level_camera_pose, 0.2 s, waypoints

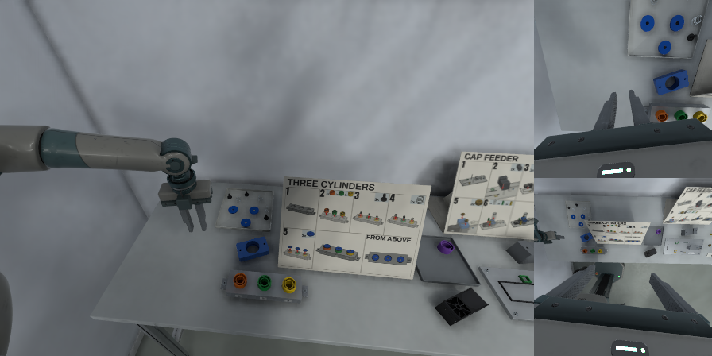R 279 -4 298, 0 100 0, 98 0 -22, 128. L -215 570 420, 1 100 -4, 100 0 10, 28. Base. Camera 702, 0 66 75, 100 0 0
R570499324500600500598500478128 L446643355501600496600500510028 B500500500

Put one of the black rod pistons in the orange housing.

R570499325500600500598500478128 L463644368501600494599500512028
